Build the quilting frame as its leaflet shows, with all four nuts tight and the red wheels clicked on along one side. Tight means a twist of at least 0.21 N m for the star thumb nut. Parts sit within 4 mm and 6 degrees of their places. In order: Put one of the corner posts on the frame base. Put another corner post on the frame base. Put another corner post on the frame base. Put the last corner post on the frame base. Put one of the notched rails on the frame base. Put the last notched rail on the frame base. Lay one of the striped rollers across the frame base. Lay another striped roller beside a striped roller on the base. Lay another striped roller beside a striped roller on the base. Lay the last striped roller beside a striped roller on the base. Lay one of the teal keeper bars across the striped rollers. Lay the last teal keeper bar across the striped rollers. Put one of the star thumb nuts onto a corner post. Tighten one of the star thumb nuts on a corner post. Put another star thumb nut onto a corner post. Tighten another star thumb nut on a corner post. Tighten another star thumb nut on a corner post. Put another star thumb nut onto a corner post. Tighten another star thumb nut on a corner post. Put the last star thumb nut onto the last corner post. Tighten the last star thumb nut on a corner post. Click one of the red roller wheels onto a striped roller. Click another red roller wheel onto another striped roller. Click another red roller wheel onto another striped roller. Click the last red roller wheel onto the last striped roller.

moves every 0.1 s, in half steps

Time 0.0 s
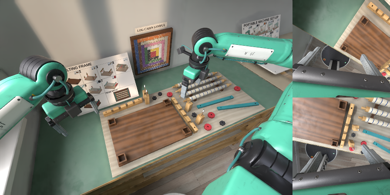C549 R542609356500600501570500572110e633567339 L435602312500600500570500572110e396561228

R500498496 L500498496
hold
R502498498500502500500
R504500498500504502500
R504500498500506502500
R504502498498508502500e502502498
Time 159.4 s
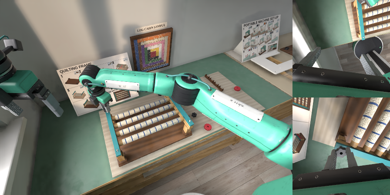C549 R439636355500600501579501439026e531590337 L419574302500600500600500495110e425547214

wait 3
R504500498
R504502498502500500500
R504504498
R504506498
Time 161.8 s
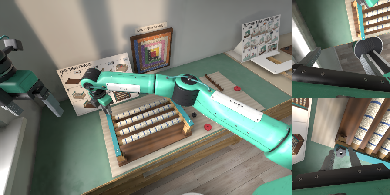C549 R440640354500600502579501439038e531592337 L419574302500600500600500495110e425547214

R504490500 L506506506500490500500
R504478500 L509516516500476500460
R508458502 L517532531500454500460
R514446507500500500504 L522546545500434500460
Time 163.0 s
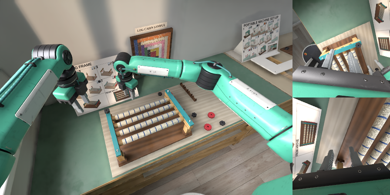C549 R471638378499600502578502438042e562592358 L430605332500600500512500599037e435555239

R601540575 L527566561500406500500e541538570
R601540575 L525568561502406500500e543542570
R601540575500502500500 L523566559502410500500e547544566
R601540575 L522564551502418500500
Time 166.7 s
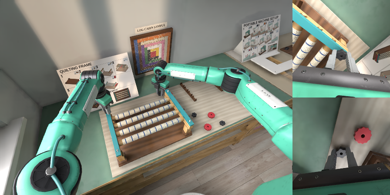C549 R514672411500600501576501435026e594608365 L438642352500600499420500560026e447575260

R500490498
R500480498
R500458498
R502440496500498500500
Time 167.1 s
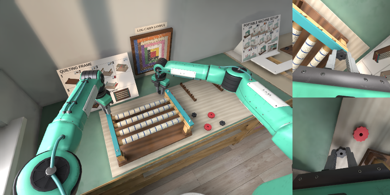C549 R514667411500600501576501435026e595606365 L438642352500600499420501560026e447574260

R502420492500490500500
R505408486500480500500
R509410476500460500500
R512422467500442498500
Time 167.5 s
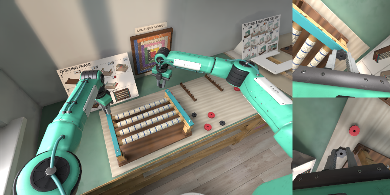C549 R515649408499600501588501453026e598599366 L438642352500600499420500560026e447574260

R516434459500424498500
R518442453500412500500
R520446449500408500500
R518446449500408500500
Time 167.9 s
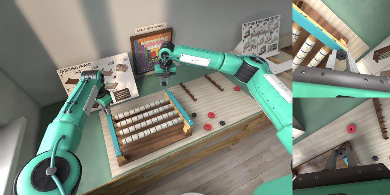C549 R519637398499600502599500515026e605594366 L438642352500600499420500560026e447575260

R518448451498408498500
R518452453498410498500
R514472457500422500500e516488499
R512496465500438500500e514496499
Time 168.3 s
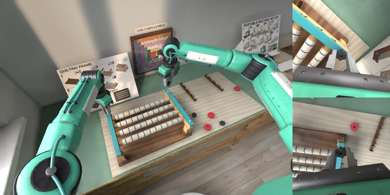C549 R522630389499600502573499569026e611591366 L438642352500600499420500560026e447575260

R509518476500460498500
R505530486500480500500
R500528494500492500500
R500520496
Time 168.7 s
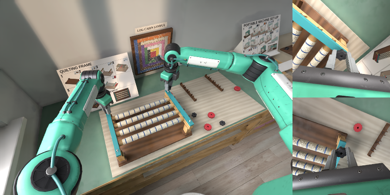C549 R523636387500600501562499579026e613592366 L438642352500600499420500560026e447575260

hold
hold
hold
R500498498
R500500498
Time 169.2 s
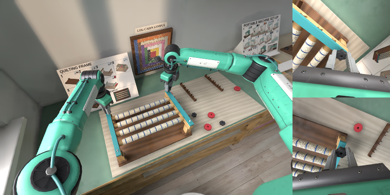C549 R523637387500600501562499578026e613593366 L438642352500600499420500560026e447575260

R500502496
R498504496
R498506498
R500508498
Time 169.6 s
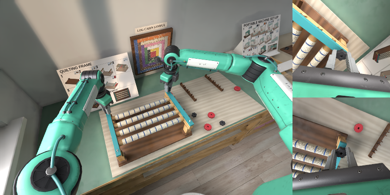C549 R523638387500600501562499578026e613593366 L438642352500600499420500560026e447575260

R500508496
R500508496
R500506496
hold
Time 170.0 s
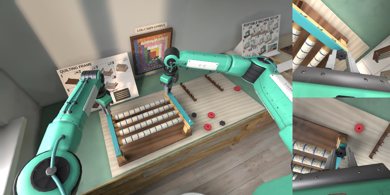C549 R523640387500600502562499578026e613594366 L438642352500600499420500560026e447575260

hold
R500498498500524500500 L502498496502526500500
R500498498500550500500 L502498496502552500500
R500498496500576502500 L500498496500578498500
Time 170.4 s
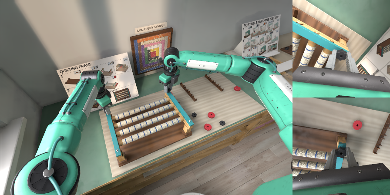C549 R523640387500600501579499561026e613595366 L438642352499600500437500578026e447575259

R500498496500594502500 L500498496500598498500e504516506
R500498496500602502500 L502498496500608498500
R500498496500604502500 L502498496500608498500
R500498496500604502500 L502498496500608498500e506514506
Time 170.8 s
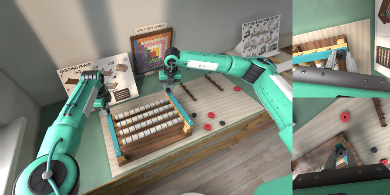C549 R523640387499600502600501492026e613595366 L438642352500600499510501600026e446577259

R500498498500604502500 L502498494500610498500
R498498498500604502500e492498502 L502498494500610498500
R498498498500606502500 L500498496500608498500e508514508
R498498496500606502500 L500498496500608498500
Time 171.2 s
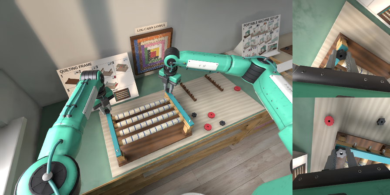C549 R523640387500600501566501425026e613595366 L438642352500600499578500563026e446579259

R500498496500604502500 L500498496500610498500
R500498496500604502500 L500498496500610498500e508512506
R500498498500604502500 L500498496500608498500
R500498498500604502500 L500498496500608498500
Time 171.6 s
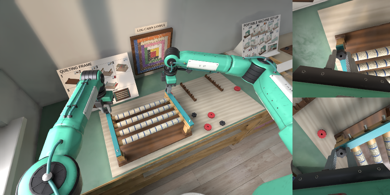C549 R523641387499600501496501400026e613595366 L438642352500600498599500488025e446580260

R500498498502606500500 L500498496500610498500e508510508
R500498498502606500500 L500498494500610498500
R500498498500604500500 L502498494500608498500
R500498498500604500500 L500498494500608498500e506508508
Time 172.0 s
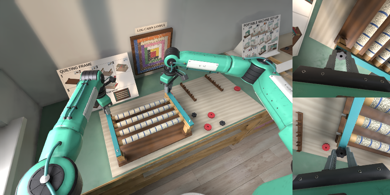C549 R523641387500600501428500430026e613596366 L438642352500600499561499421025e445581259

R498498498502604500500 L500498496500610500500
R500498498502604500500 L500498496500610500500
R500498498500606502500 L500498496498608498500
R500498498500606502500 L500498496498608498500e510506506
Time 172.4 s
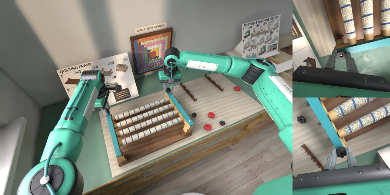C549 R523641387499600501400499500026e613597366 L438642352500600499486498401025e445583259

R500498496500604500500 L502498494500610500500
R500498496500604500500 L500498494500610500500
R498500496500604500500e496500500 L500498496500606498500
R500500496500604500500 L500498496500588498500
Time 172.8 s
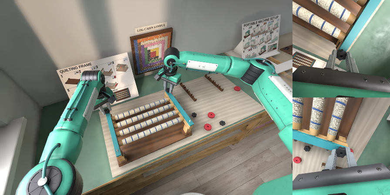C549 R523641387500600502427499569025e613597366 L438642352499600499421499439025e444583259

R500500496500602502500 L500498496500566498500
R500498496500586502500 L502498496500538498500
R500498498500564502500
R498498498500536500500
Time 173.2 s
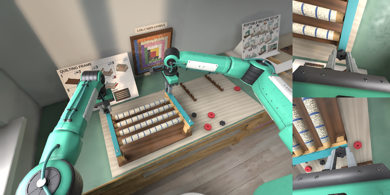C549 R523641387500600501475499597025e613597366 L438642352499600499409499459025e444584259

hold
hold
R500498496500500502500
R500498496500500502513 L502498496500500498513
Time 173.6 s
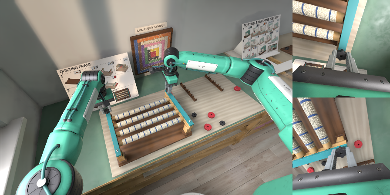C549 R523641387500600501478499597025e613597366 L438642352499600499409499459025e444584259

hold
L500498496
R500498498
R500498498500496500500 L498498496500496500500
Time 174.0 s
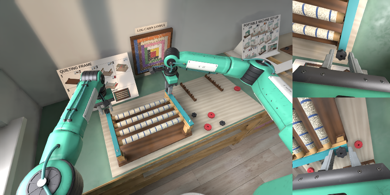C549 R523641387500600501477499597038e613598366 L438642352500600499409499459038e444584259

R500498498500476500500 L500498496500476500500
R500498496500452500500 L500498496500452500500e510498506
R500496496500424500500e494494502 L500498496502424500500
R500496498500404500500 L500496496502404502500
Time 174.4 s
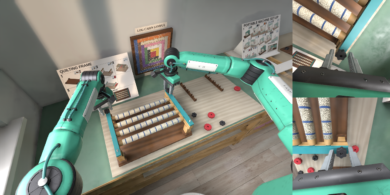C549 R523641387500600501439499580038e613597366 L438642352499600500434499425038e444583259

R500496498500396500500 L500498496500396500500e510498506
R500498496500394500500 L500498498500394500500
R500498496500394500500 L500498496502394500500
R500498498500394500500 L502500496502394502500e506500504
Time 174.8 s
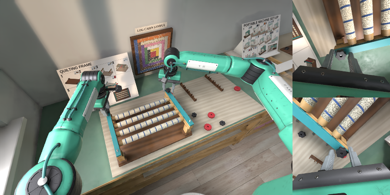C549 R523641387500600500401500515038e613596366 L438642352499600500505500400038e444582259

R500496498500392500500 L498498496502392502500
R500498496500392500500 L502496496502392500500
R500498496500394498500 L500498496500394500500e512502509
R500498496500394498500 L500498496500394500500
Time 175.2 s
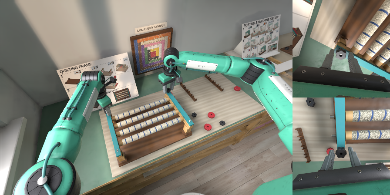C549 R523641387501600501419501441038e613596366 L438642352498600500574501432038e444581259

R500498498498394500500 L500498496502394500500e510494510
R500498498498394500500 L500498496502392500500
R500496498500394500500 L500498496502394500500
R500496498500392500500 L500498496502394500500
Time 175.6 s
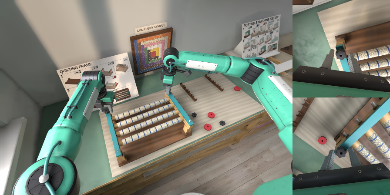C549 R523641387501600501484501401038e612596366 L438642352498600500600502504038e445580259

R500498498500392500500 L498498496500394500500e514498511
R500498496500394498500 L500498496500392500500
R500498496498394498500 L502496496502392502500
R500498496498394500500 L502498496502394502500
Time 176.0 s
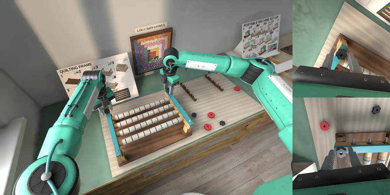C549 R523641387502600501558500419038e612596366 L438642352498600499568502573038e446578259

R500498498498394500500e496494500 L498498496502394500500e510500508
R500498498500392500500 L500498496502394500500
R500496498500392500500 L500496496502394500500
R500496496500394500500 L502500496502394500500e512496509
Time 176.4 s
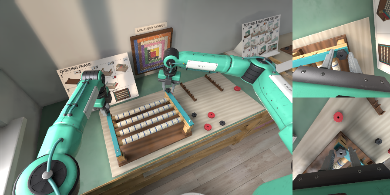C549 R523641387501600502599499484038e613595366 L438642352499600499498501600038e446577259

R500496498500394500500 L500500496502392500500
R500498498500394498500 L500496496502392502500
R500498498498394498500 L500496496502394500500
R498498496498396498500 L500498496502398500500e510498508
